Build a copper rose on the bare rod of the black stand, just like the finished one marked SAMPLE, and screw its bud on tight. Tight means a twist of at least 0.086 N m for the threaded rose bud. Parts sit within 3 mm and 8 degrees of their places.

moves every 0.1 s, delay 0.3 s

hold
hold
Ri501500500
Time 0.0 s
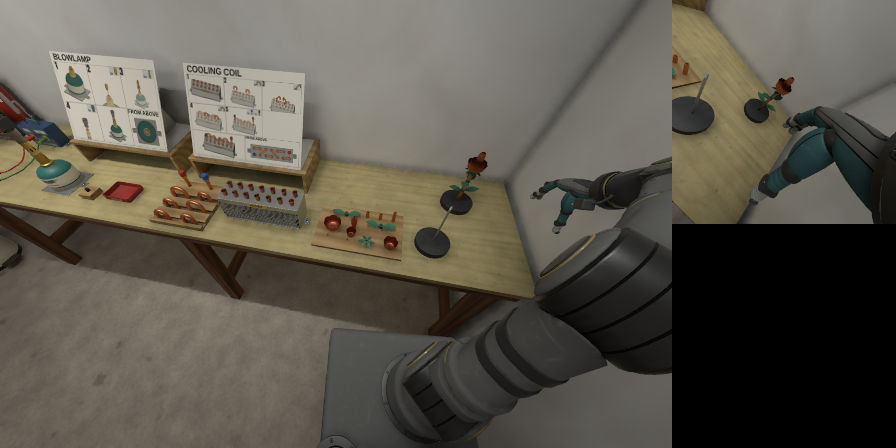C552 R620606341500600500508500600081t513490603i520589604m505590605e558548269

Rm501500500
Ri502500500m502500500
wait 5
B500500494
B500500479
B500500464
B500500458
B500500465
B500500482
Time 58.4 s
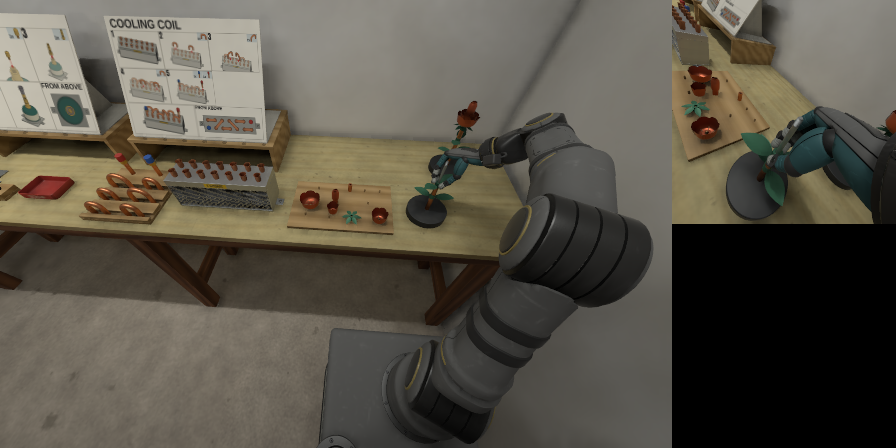C552 R562604366465593486461500592011t513526604i520548605m505551605e552549283

hold
hold
hold
hold
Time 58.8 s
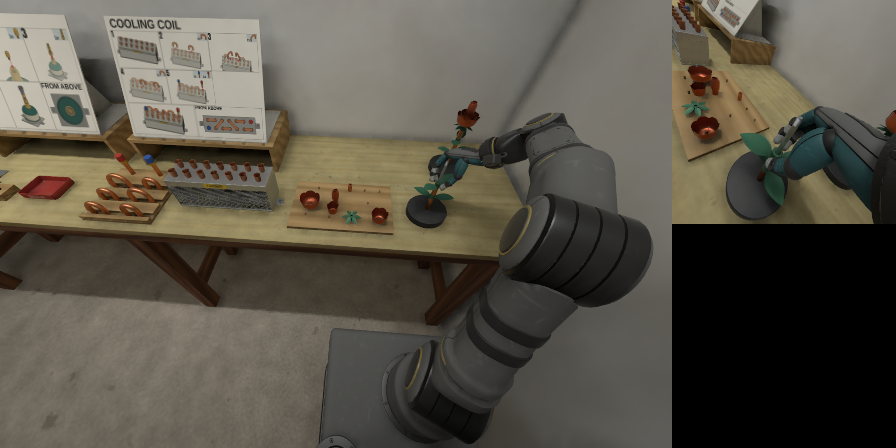C552 R562604366465593486461500592021t513522605i520555605m506556605e552549283

R500486500
R500472501
R500456500
R498450501
R490450504501500498500
R479458508501500496500t500502500i500499500m500499500
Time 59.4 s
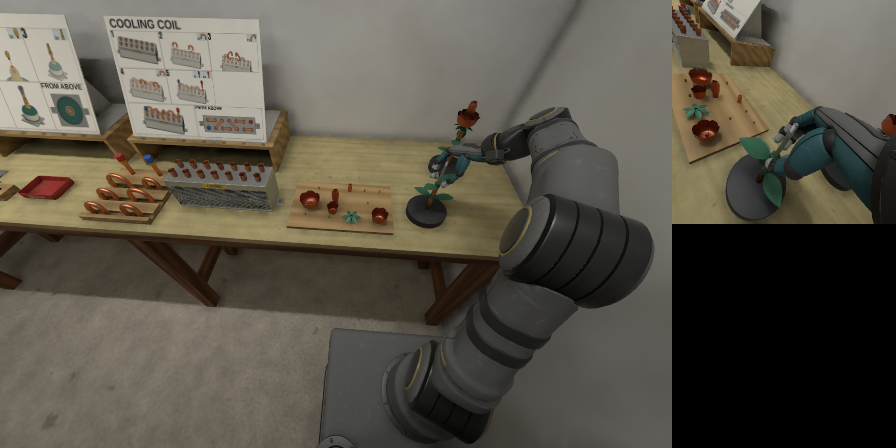C552 R562600366465593486461500592022t513522605i520557605m506556605e552549283

R465479514502500493500t500501500
R455502518503501492500
R450521520504501491500
R450531519505500491500
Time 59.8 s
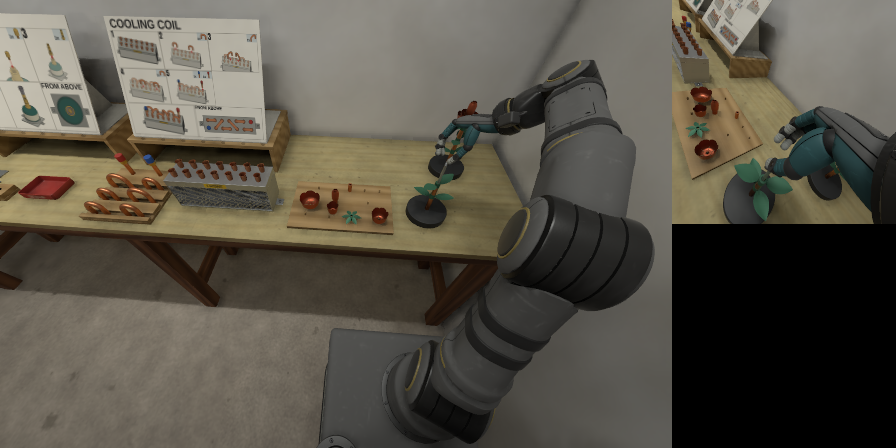C552 R560585367467593486461500592022t513522605i520557605m506556605e551549282

R451536519505500491500
R453538518504500491500
R453539518504500491500
R454540518504500491500
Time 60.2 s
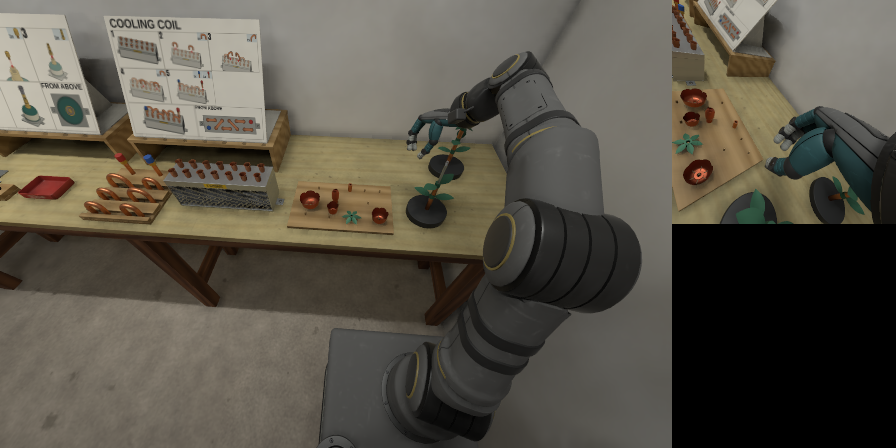C552 R545586373476597490462501592020t513523605i520556605m505555605e546547280

R454540518504500491500
R455539517504500491500
R459534516504500492500
R467528513503500494500
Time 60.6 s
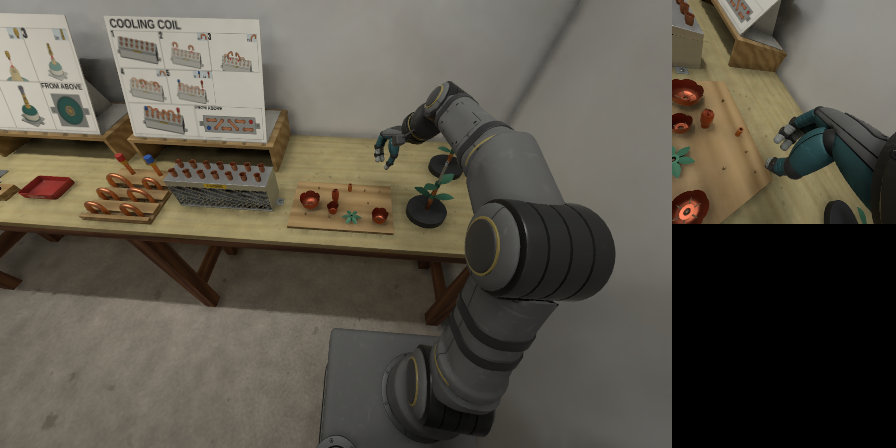C552 R526601381488599495462500592020t513523605i520556605m505555605e542548282

R480517508502500496500
hold
hold
R501500500
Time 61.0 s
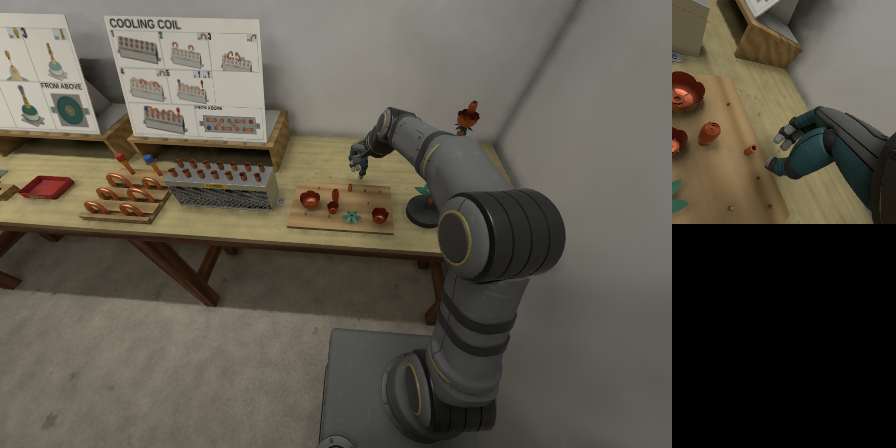C552 R513613386498600498462501592020t513523605i520556605m505555605e537550288

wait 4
R502499501
hold
hold
hold
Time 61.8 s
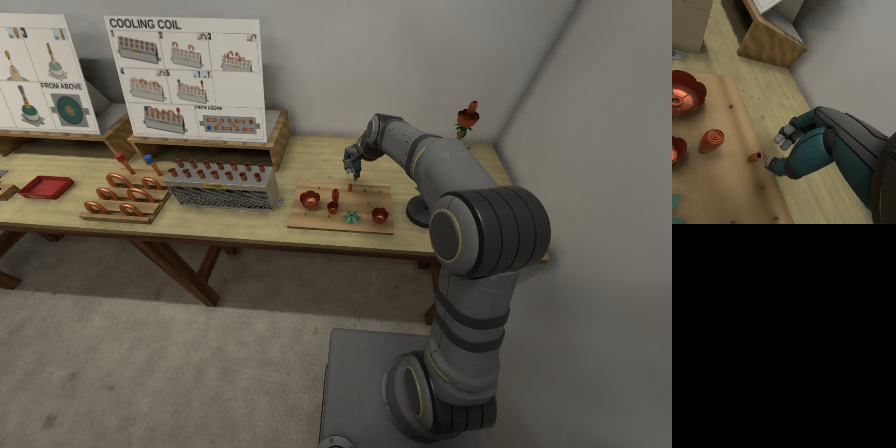C552 R510616387500600500462500592020t513523605i520556605m505555605e536551290

R499508499
R497517498
R496523497
R496524497
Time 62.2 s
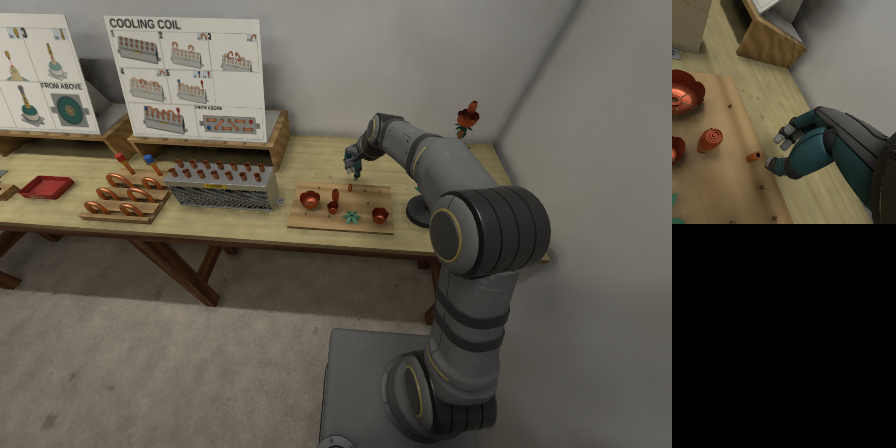C552 R510616388500600500462500592020t513523605i520556605m505555605e536551290

R498521498
R499517499
R500510500
hold
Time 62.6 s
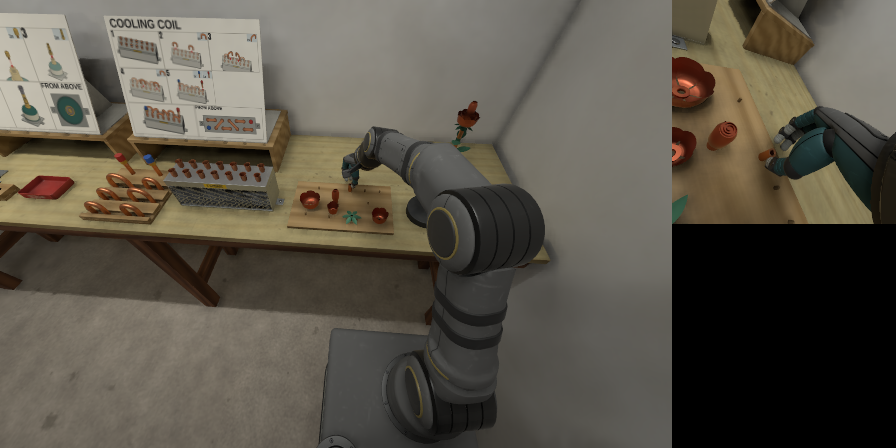C552 R509623387500600500462500592020t513523605i520556605m505555605e536552291

hold
R501500500t500503500i500497500m500497500
Rt500505500i500495500m500495500
Ri500494500m500495500
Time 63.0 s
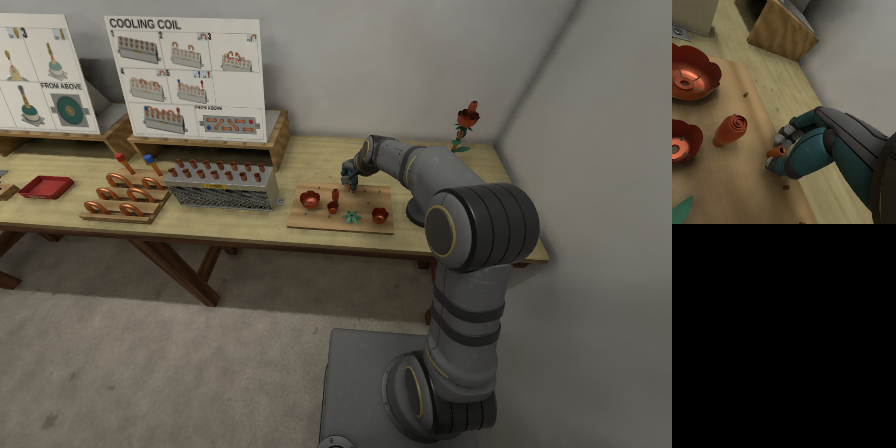C552 R508627387500600500462500592020t513523605i520556605m505555605e536552292

Rt499505500i500494500m500495500
Rt499504500i500494500m500495500
Rt500505500i500494500m500494500
Rt500500499i500494500m500499500
Rt501505498i499498498m500498498
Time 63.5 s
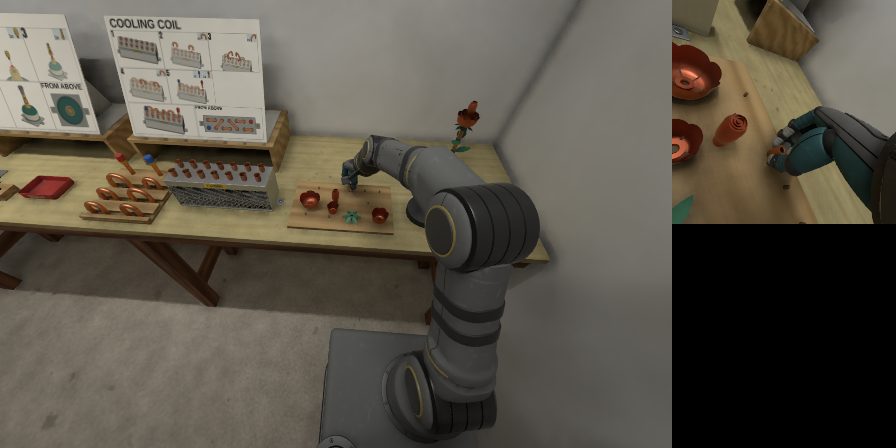C552 R508627387500600500462500592009t513528605i520550606m506550605e536552292

Rt501508497i499497498m499497497
Ri499499498
Rt500505499m500498499
hold
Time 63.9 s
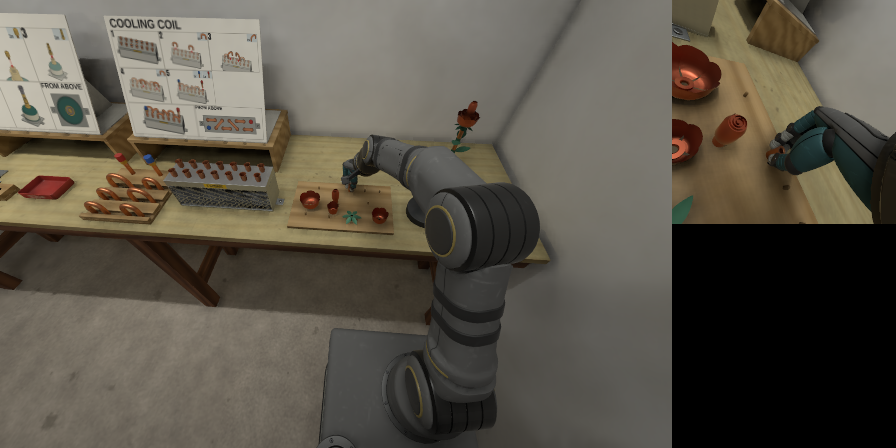C552 R508627387500600500462500592006t513528604i521545606m506548606e536552292

hold
R501491500
R501481500
R503466499
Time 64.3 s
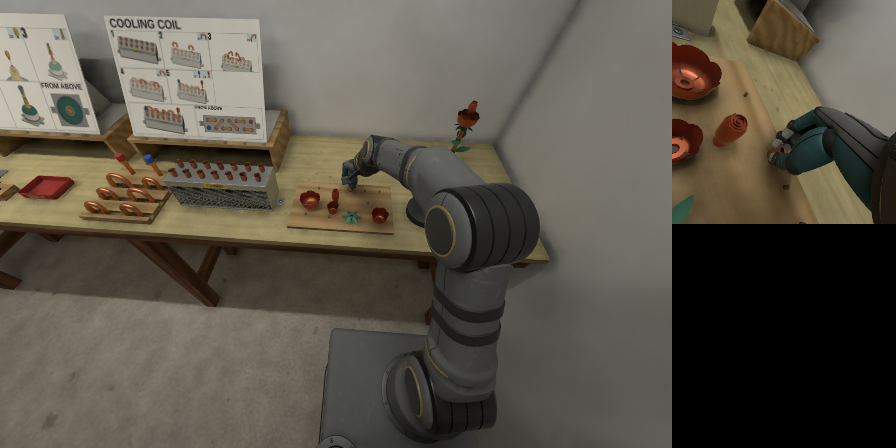C552 R508627387500600500462500592005t513530604i520546605m505548605e536552292

R506454498500501500500
R518448493500502500500
R531449488500503500500
R543455484500503500500
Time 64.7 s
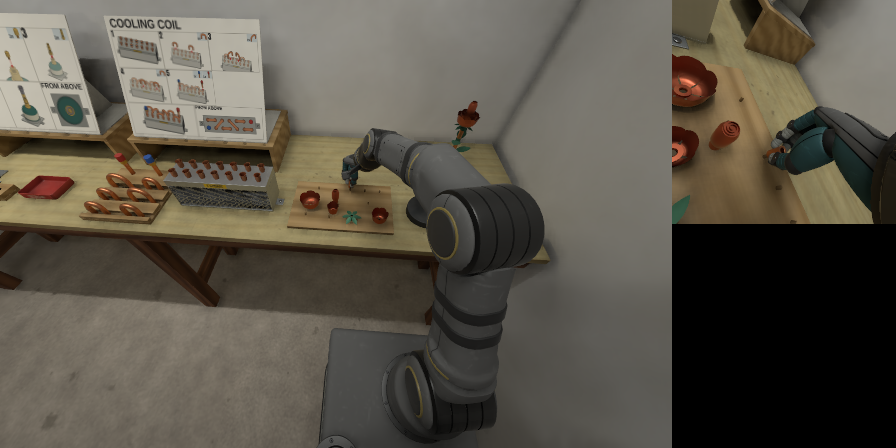C553 R509622387500600500462500592005t513529604i520546605m506548605e536551290

R549460481500504500500t500506498
R553464480500504500500t500507498i499497499m500497499
R554464479500505500500
R554465480499505500500
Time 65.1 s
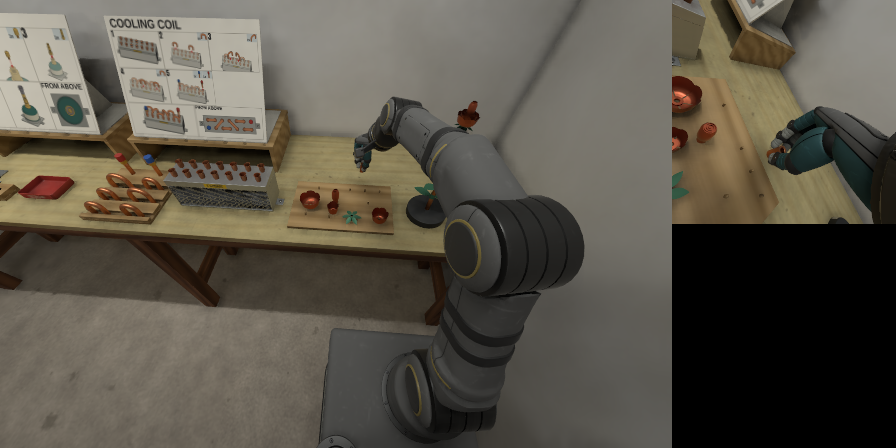C552 R518604383500600500464500593005t513530604i520546605m506548605e538548282

R553465480499504500500
R554468480499504500500
R554473479500505500500
R550481481500505500500
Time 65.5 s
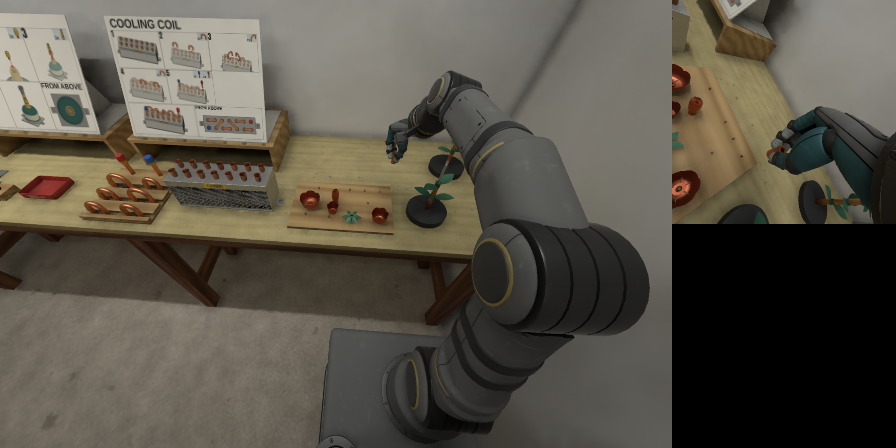C552 R536591376500600501470499595005t513530604i520547605m506548605e541545274

R544489483500504500500t500505499
R529495490499503500500t500504499
Ri500497500
R504500499m500498499
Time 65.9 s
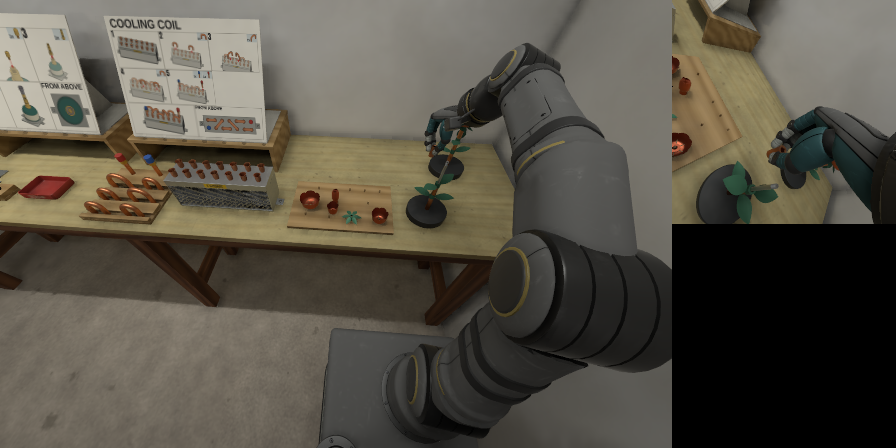C552 R555582369500600501475499597005t513530604i520547605m506548605e542544269

R501500500500500500500
R500500500
hold
hold
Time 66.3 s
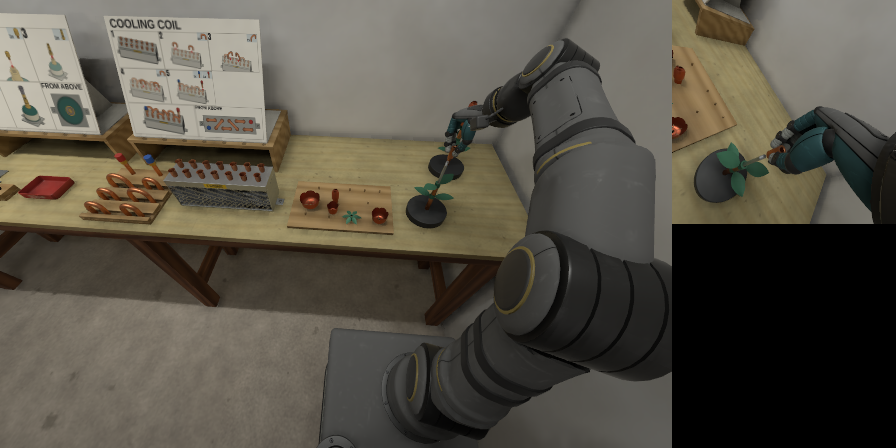C552 R562580366500600500477500597005t513530605i520547606m506548605e543544269

hold
R500500501
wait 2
R500505501499500502500
R500508502498500504500
R500509502
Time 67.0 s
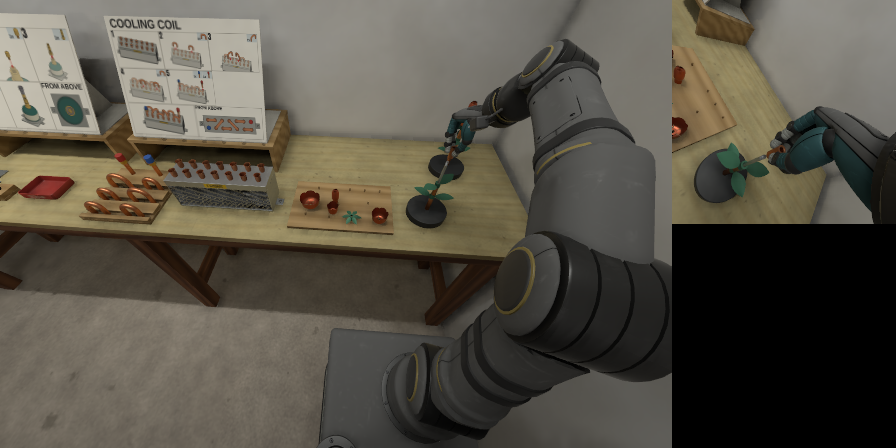C552 R562580366500600500477500597005t513530605i521546606m506548605e543544269

R501506501
R500504500
R501503500
R500503501
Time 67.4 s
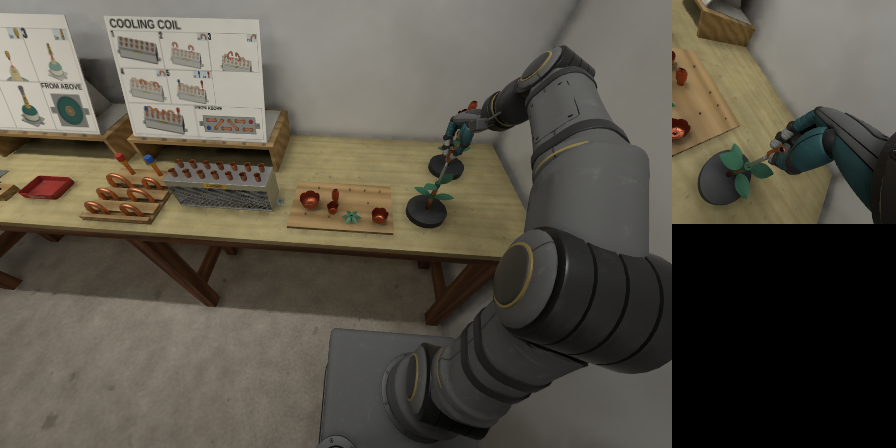C552 R562583366497600498477501597005t513530605i521546606m506548605e543544270

R500503501
R500503500
hold
hold
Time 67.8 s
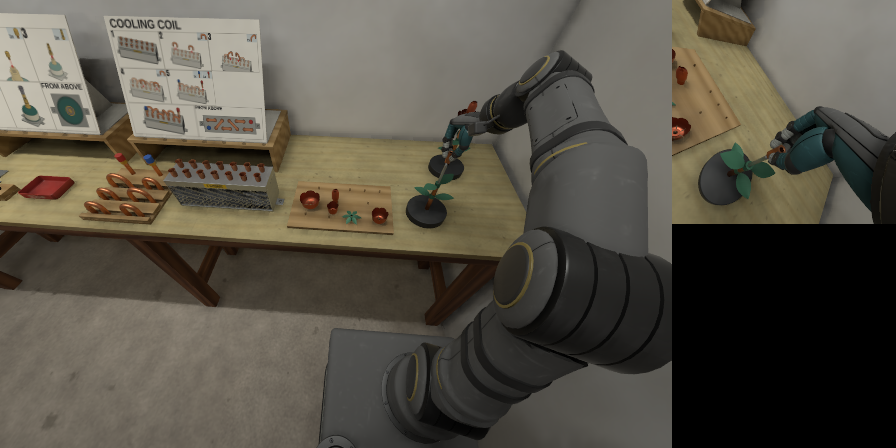C552 R562584366496600499477501597005t513530605i521546606m506548605e543544270

hold
R501511501499500500500
R500523501
R500533500
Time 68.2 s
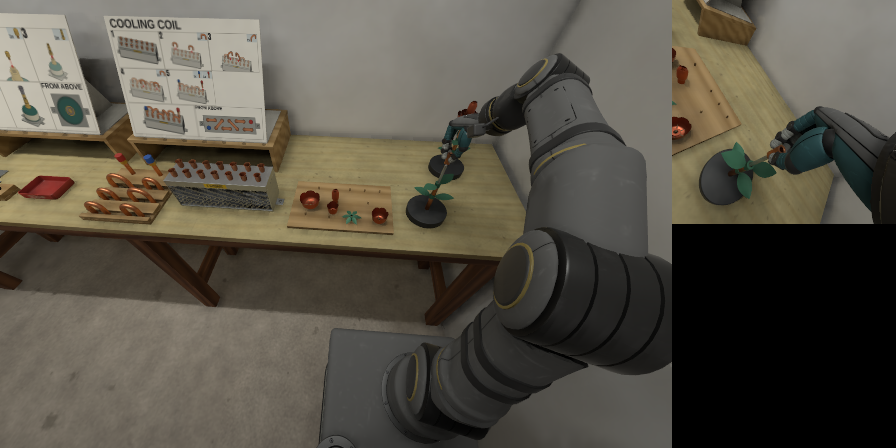C552 R562585366496600499477501597005t513530605i521546606m506548605e543544270

R500534500
R500529500
R500521500
R500511500
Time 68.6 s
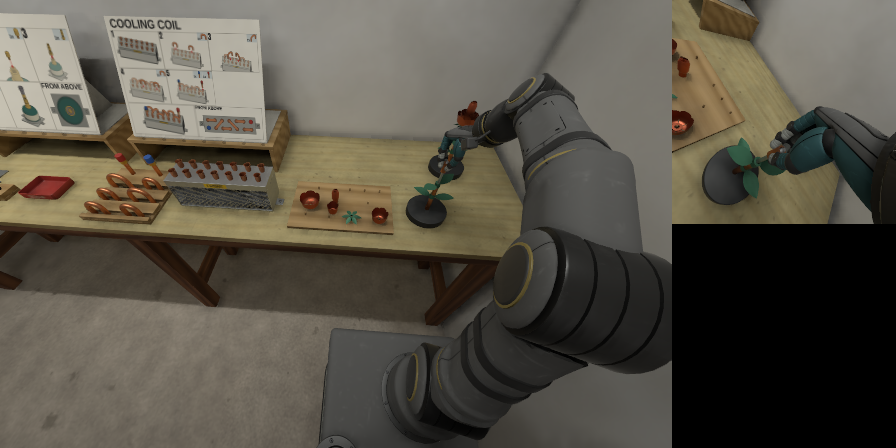C552 R562593366496600498477501597005t513529605i521546606m506548605e543544270

hold
hold
hold
Rt501504499m500498500
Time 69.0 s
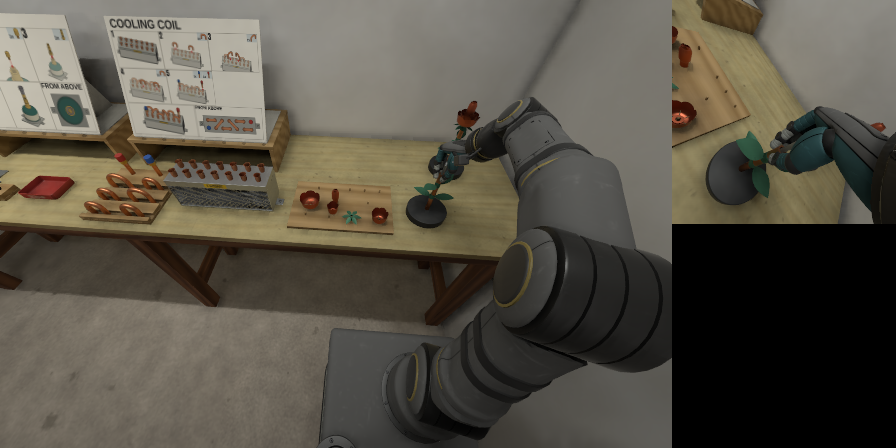C552 R562600366496600498477501597005t513529605i521546606m506548605e543544270

Rt500501500i500499500m500499500
Rt500499500i500501500m500501500
Rt500499500i500502500
Rt500498500i500502500m500502500
Rt500498500i500503500m500503500
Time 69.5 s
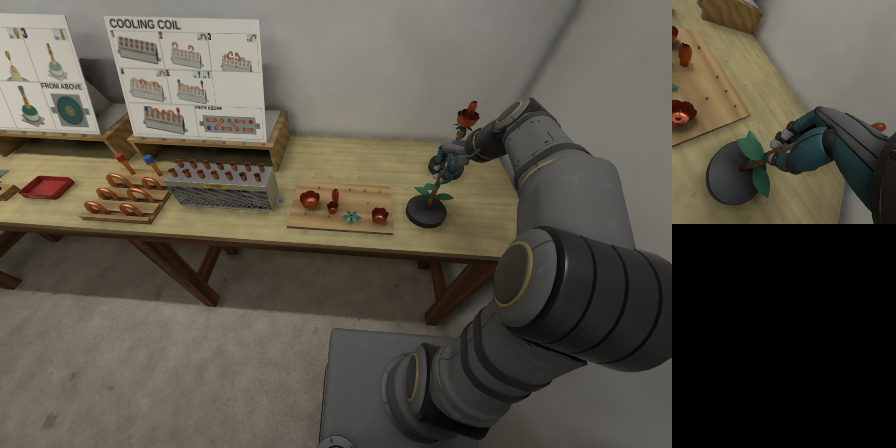C552 R562600366496600498477501597006t513529605i521546606m506548606e543544270

Rt500495500i500507500m500506500
Rt500495500i500509500m500506500
Ri499507500
hold
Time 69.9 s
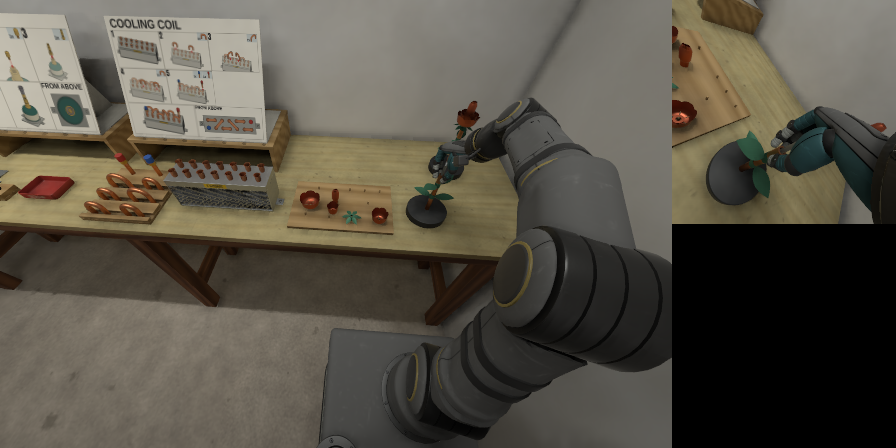C552 R561600366496600498477501597011t512527605i521549606m506551606e543544270

hold
hold
hold
hold
R501491500
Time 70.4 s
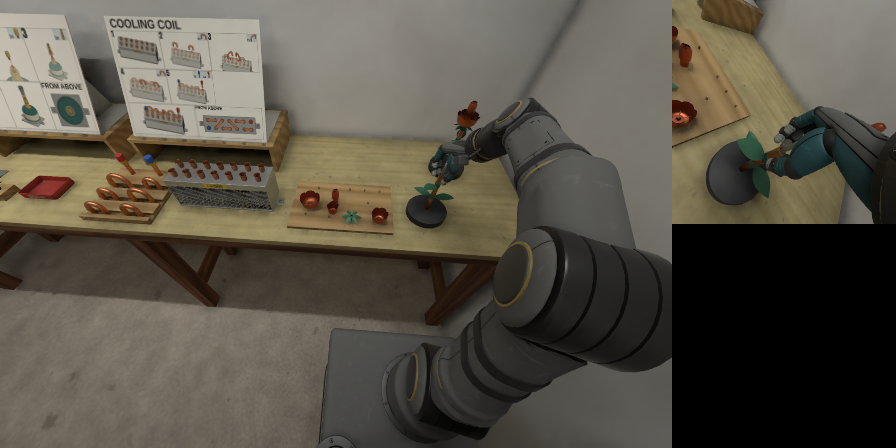C552 R562600366496600498477501597022t512522605i520557606m506556606e543544270

R501481500501500499500
R500469500501500498500
R500462501501500498500
R500463500501500498500
R500470500501500498500
R500482500
